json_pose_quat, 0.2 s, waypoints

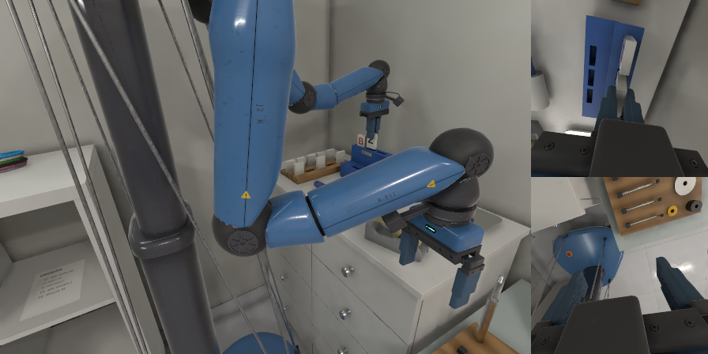R 305 -290 132, 0 0 -100, 0 -100 0, 94. L 644 285 183, 0 0 -100, 99 12 0, 11. Base. Camera -62 -545 512, 28 86 -42, 94 -34 -7
{"right": {"position": [0.305, -0.290, 0.132], "rotation": [0.000, 1.000, 0.000, 0.000], "gripper": 0.094}, "left": {"position": [0.644, 0.285, 0.183], "rotation": [0.000, 0.664, 0.748, 0.001], "gripper": 0.011}, "base": [0.000, 0.000, 0.000]}

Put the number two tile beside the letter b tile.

{"right": {"position": [0.304, -0.290, 0.132]}, "left": {"position": [0.644, 0.285, 0.179], "rotation": [0.001, 0.664, 0.748, 0.001], "gripper": 0.000}, "base": [0.000, 0.000, 0.001]}
